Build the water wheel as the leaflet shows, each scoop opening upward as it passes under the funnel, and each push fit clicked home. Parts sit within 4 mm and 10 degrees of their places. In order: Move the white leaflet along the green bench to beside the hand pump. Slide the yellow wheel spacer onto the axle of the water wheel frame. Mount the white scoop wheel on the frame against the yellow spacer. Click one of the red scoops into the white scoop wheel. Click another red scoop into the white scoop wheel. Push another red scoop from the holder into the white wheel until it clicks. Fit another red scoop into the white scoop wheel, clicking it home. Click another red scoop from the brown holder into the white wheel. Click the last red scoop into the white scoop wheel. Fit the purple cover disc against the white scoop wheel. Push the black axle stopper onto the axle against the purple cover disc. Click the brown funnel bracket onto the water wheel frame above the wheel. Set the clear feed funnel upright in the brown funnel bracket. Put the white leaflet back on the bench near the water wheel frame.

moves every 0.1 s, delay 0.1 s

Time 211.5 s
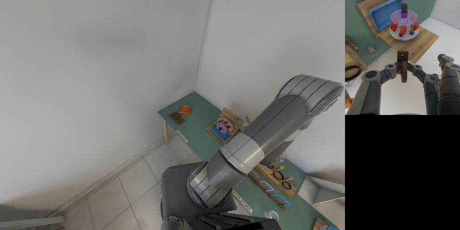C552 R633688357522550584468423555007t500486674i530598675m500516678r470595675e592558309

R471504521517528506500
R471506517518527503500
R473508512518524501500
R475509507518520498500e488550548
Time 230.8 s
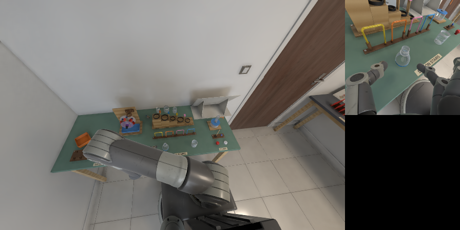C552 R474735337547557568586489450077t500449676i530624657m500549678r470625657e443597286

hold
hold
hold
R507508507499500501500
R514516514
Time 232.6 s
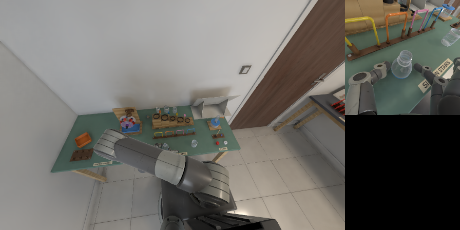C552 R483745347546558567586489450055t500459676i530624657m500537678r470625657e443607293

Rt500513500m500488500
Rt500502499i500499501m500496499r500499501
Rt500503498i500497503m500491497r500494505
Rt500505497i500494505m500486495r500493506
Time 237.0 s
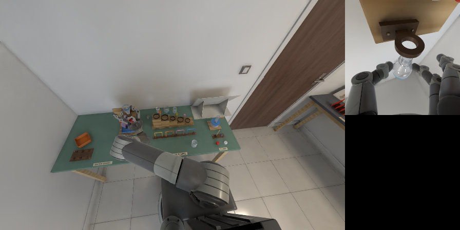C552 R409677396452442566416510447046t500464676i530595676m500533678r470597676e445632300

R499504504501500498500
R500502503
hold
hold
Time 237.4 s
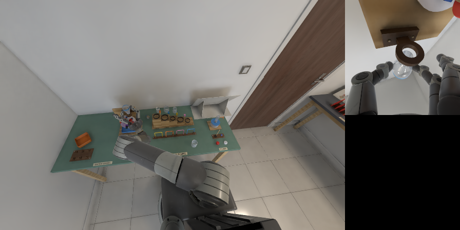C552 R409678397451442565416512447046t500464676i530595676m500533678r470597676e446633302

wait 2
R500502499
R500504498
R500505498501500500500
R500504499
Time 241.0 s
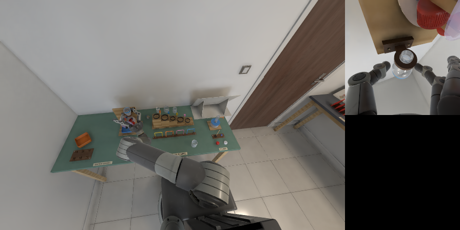C552 R409685396451442565416512447063t500456676i530617663m500542678r470618663e447640302

R507500492r500505496
R512500485i500502498m500504500e496496492
R516500479m500502500r500501499
R517500477
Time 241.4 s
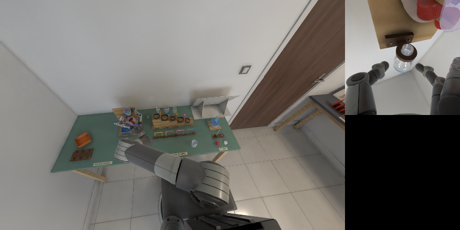C552 R413685390450442565416512447071t500452676i530623659m500546678r470624657e445638298

R515500479i500503497
R512500484
R509500489
R505500494
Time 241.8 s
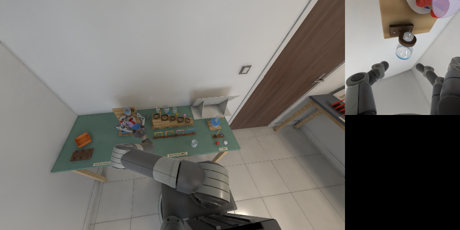C552 R419685383450442565416512447072t500451676i530622659m500546678r470624657e443638291

hold
hold
hold
Rt500498501i500502498m500503501r500499501
Rt500487504i500494505m500513503r500491508
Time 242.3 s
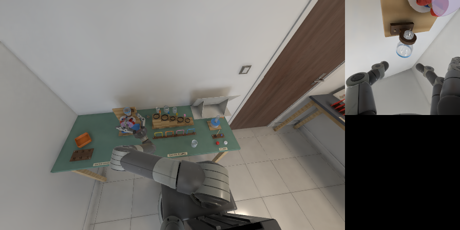C552 R419685382451442565416512447072t500451676i530622659m500546678r470624657e443639291

Rt500471503i500486510m500528502r500479515
Rt500463500i500478514m500532500r500471518
Ri500476512m500530497r500475514
Rm500519497
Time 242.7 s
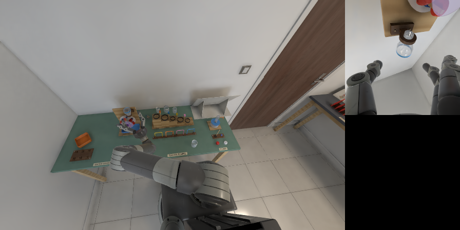C552 R419685382451442565416512447122t500427680i530605672m500572681r470605671e443639291

Rt500491497
Rt500494498
hold
R505499499496499501500t500506499i500492500m500491500r500491500
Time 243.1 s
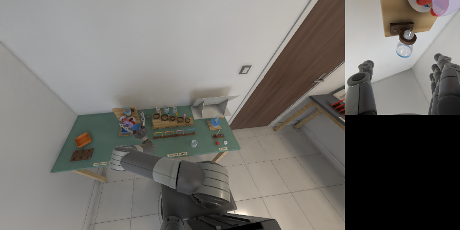C552 R419685382451442565416512447152t500408676i530590678m500591678r470591678e443639291

R513498496490497502500t500512500i500487500m500488500r500487500
R527496498483495504500i500488500m500489500e495471497
R543493505476494506500t500509499i500489499m500490499r500490499e498463506
R555492512473494507500t500507500i500488500m500489500r500489500e501461512
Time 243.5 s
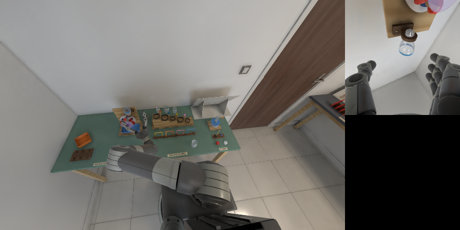C552 R428684382449453572419497441136t500419676i530577678m500578678r470578678e441628290

R560491517473495508500t500507500i500488500m500489500r500489500
R562491520474497508500t500507499i500487500m500488500r500488500e509469524
R562491522475498508500t500507499i500488500m500489500r500489500e512471529
R562491522476499507500t500508499i500488500m500489500r500488500e516474532
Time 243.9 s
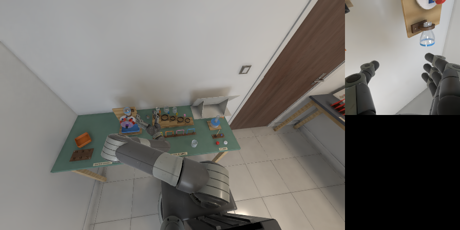C552 R454681390448479583426464444113t500428676i530561678m500564678r470564678e444614300

R561491522477500507500t500509500i500488500m500488500r500488500e520473536
R561492522478501507500t500510500i500488500m500488500r500488500e523475537
R561492523478502507500t500510500i500488500m500488500r500488500e525478535
R561492523479503506500t500511500i500488500m500488500r500488500e527481533
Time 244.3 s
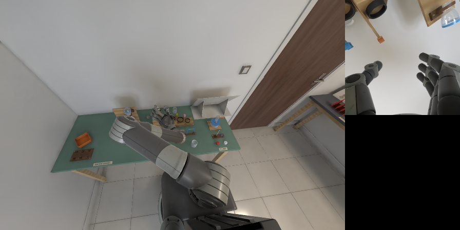C552 R481678400449503586431439461089t500437676i530547678m500550678r470550678e454604316

R561491523479504506500t500511500i500488500m500488500r500488500e526483530
R560492522479504506500t500511500i500495500m500489500r500489500e525488527
R559492522479504505500t500512500i500495500m500495500r500495500e526491526
R560493522479506504500t500512500i500498500m500496500r500496500e526494524
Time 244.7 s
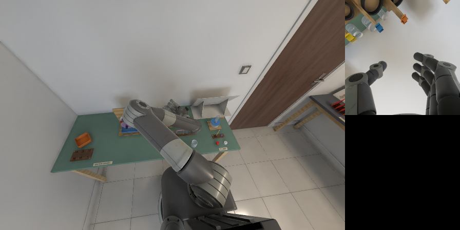C552 R507675410452525584437424486063t500449676i530536678m500536678r470536678e467598329

R561493521480507504500t500512500i500498500e527497524
R560493520480507504500t500501500i500499500e528500524
R561493521480508504500t500503499i500497499m500497499r500497499e531501524
R561494521480509503500t500501500i500500501m500499500r500499500e532502523
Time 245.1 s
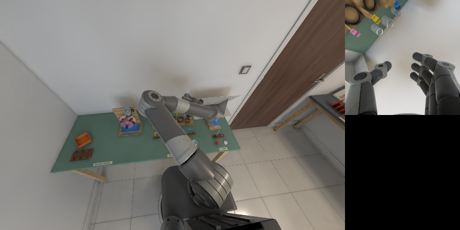C552 R534672419457546578443420516052t500459676i530534678m500534678r470533678e480597341

R561494520481510503500t500505500i500499500m500499500r500499500e534503522
R561494519481511502500t500507499i500498500m500498500r500498500e536504521
R561495518481512501500t500501500i500500499m500501500r500501500e536506519
R561496517482513501500t500502500i500501500e539507518
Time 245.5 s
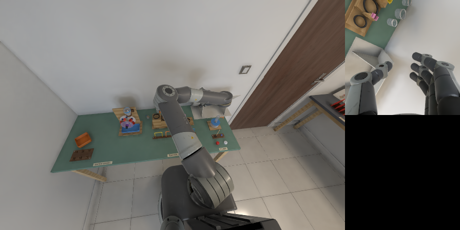C552 R561670428466566567451427547045t500463675i530532678m500532678r470532678e497598351

R561497517482514500500e543508517
R561499516482515499500e544510515
R561501513482517498500e544513513
R555504511483518497500e540514510
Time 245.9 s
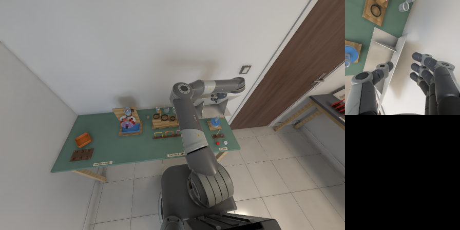C552 R589670435478583551465444575046t500464676i530533678m500533678r470533678e518602357

R546508509484517497500e535513506
R532511507487515497500e525515504
R518512506491511497500
R506511505495507497500
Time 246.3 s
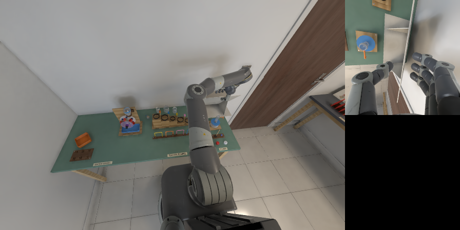C552 R608674438492594534484465592046t500464676i530533678m500533678r470533678e531608360

R500506504498504498500
R499504502499502499500
hold
hold
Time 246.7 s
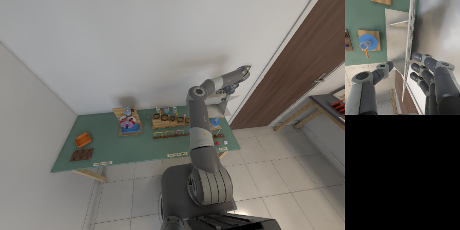C552 R609676439496595531488469594046t500464676i530533678m500533678r470533678e531610360

hold
hold
hold
R499509506
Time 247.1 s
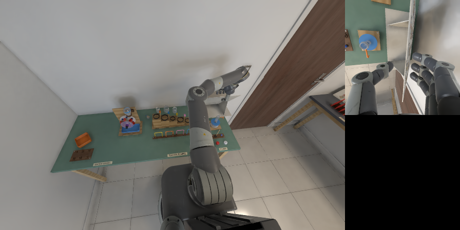C552 R609676439496595531488469594046t500464676i530533678m500533678r470533678e531610360

R498518511
R498523514
R498523513
R498523513
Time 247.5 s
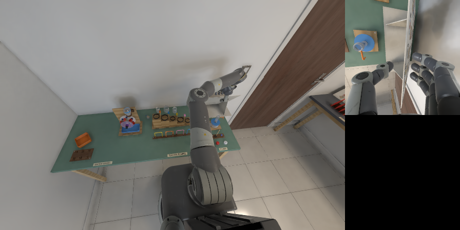C552 R608684443496595530488469594046t500464676i530533678m500533678r470533678e534615360

R498521512
R499516509
R499510506
R500505503
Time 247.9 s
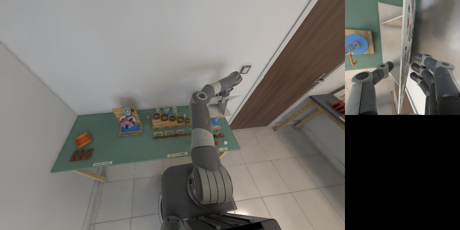C552 R607692448496595530488469594046t500464676i530533678m500533678r470533678e537620361

R500502501e501506501
R500501501
hold
hold
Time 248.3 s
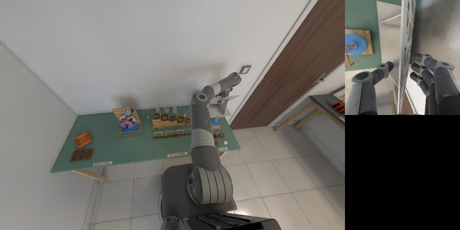C552 R607693449496595531488469594046t500464676i530533678m500533678r470533678e537621361

Rt500504500i500496500m500496500r500496500
Ri500495500m500495500r500495500
Rt500504500i500495500m500495500r500495500
Rt500504500i500495500m500495500r500495500
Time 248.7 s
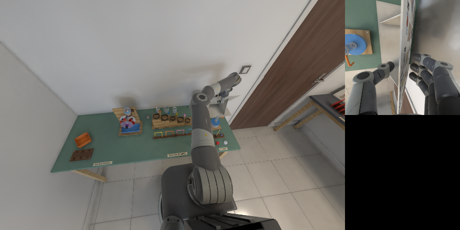C552 R607693449496595531488469594038t500468676i530529678m500529678r470529678e538621361

Rt500504500i500495500m500495500r500495500
Rt500504500i500495500m500495500r500495500
Rt500504500i500495500m500495500r500495500
Rt500504500i500495500m500495500r500495500
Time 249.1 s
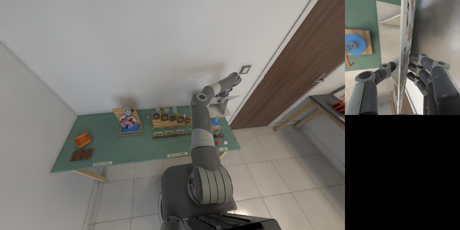C552 R607693449496595531488469594028t500472675i530523678m500523678r470523678e538621361

Rt500504500i500495500m500495500r500495500
Rt500504500i500495500m500495500r500495500
Rt500504500i500495500m500495500r500495500
Rt500504500i500495500m500495500r500495500
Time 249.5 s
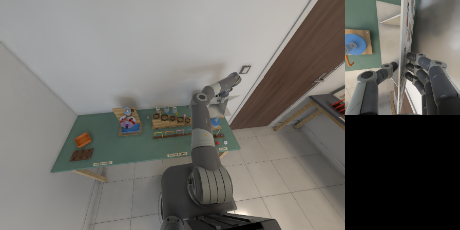C552 R607693449496595531488469594018t500477675i530517678m500518678r470517678e538621361

Rt500504500i500495500m500495500r500495500
Rt500504500i500495500m500495500r500495500
Rt500504500i500495500m500495500r500495500
Rt500504501i500501500m500500499r500500499
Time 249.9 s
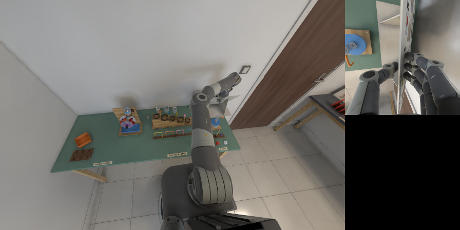C552 R607693449496595531488469594009t500481675i530513678m500513678r470513678e538621361

Rt500504501i500501500m500501500r500501500
Rt500504501
Rt500506500
Rt500506500
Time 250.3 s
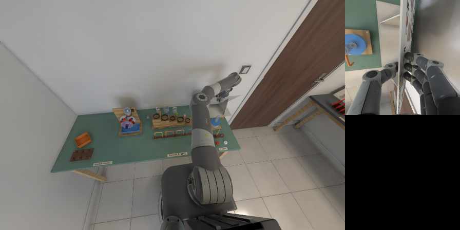C552 R607693449496595531488469594005t500486676i530514678m500514678r470514678e538621361

Rt500504498i500497499m500498499r500498499
Rt500513493i500492497m500492497r500492497
Rt500524486i500485494m500485494r500485494
Rt500531481i500481492m500481492r500482492
Rt500530481i500482492m500483492
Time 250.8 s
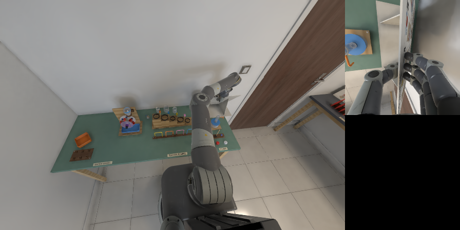C552 R607693449496595531488469594000t500490675i530511678m500511678r470511677e537621361

Ri500482492m500483492r500483492
Rt500530481
R499497503
R499493510
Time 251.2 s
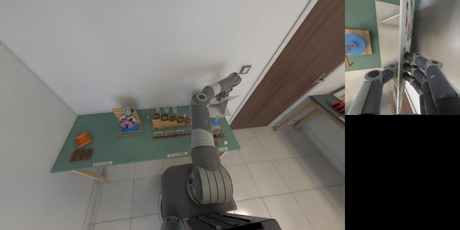C552 R607693450496595531488468594000t500490675i530511678m500511677r470511677e538621361

R498490516
R498489517
R498487516
R498483516
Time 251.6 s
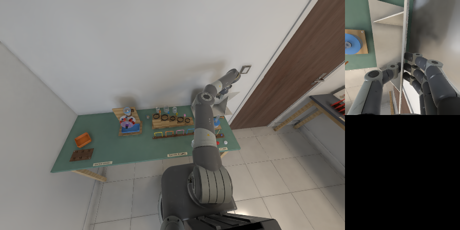C552 R606690456496595531488469594000t500491674i530511678m500511677r470511677e543620360

R498478514
R499473511
R498465507t500528483m500482492
R496456503
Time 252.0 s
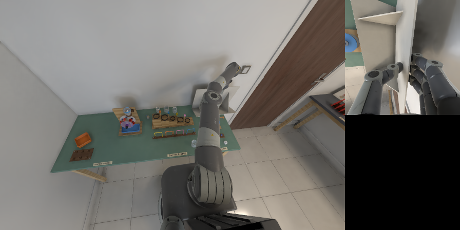C552 R606680461496595530488469594000t500492673i530511678m500511677r470511677e552616359

R490446497500499500500
R482437489499498499500
R472434484499497499500e462464498
R464437479499496499500t500527484i500481491r500482492
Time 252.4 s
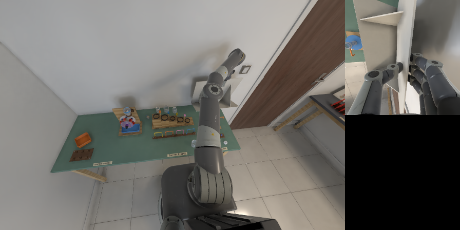C552 R598652458496595531485469594000t500492674i530511678m500511677r470511677e543600358

R458442476499496499500
R454447473498495499500
R450451470498495498500
R447455468498494498500e448473480
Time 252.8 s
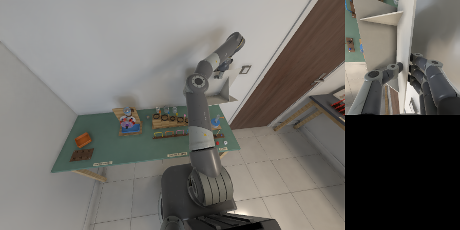C552 R579629447496595530478470593000t500491674i530511678m500511677r470511677e519585352

R445459467497494498500
R444462467497493498500
R442464466497492498500
R441466466497492498500e457481468
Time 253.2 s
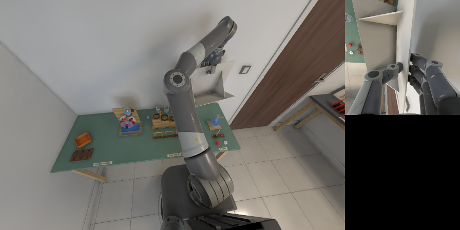C552 R555611432496596528468472590000t500491674i530511678m500511677r470511677e497574340

R439469465497491497500e458485466
R439473465497490497500e461485463
R439475464496489497500e465486461
R438475464496488497500e468487459
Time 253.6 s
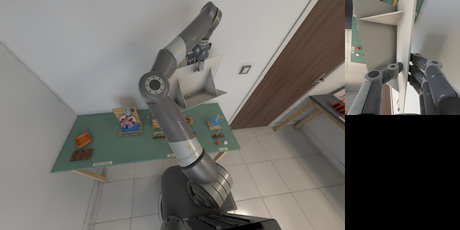C552 R529599417497597525454476586000t500491674i530511678m500511677r470511677e479568323

R437478464497487497500e471489458
R436481464496486497500e475490457
R436484463496485497500t500526485e478491458
R435485463496484496500e481492458
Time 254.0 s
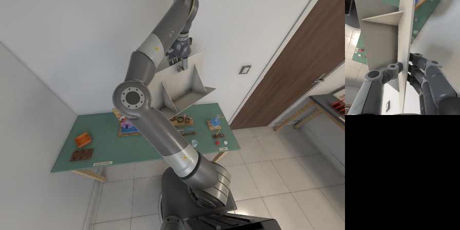C552 R501591401497598521436482575000t500491674i530511678m500511677r470511677e467564305

R435488463496482496500e485493459
R435491463495481496500e489493462
R435494463495479496500e491494465
R434497463495477497500e493495468
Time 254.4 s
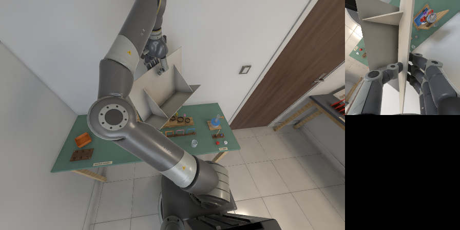C552 R473587385498599515417490555000t500491674i530511678m500511677r470511677e461562287

R434501463494474497500
R434504463494472497500
R435509464494470497500
R435515464493467497500e495503487
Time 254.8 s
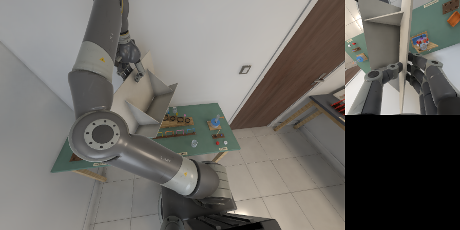C552 R445589369499600507402498517000t500491674i530511678m500511677r470511677e459561276

R437521466492464498500e493508492
R440528469492462499500
R445533471492462501500
R451538473492462502500
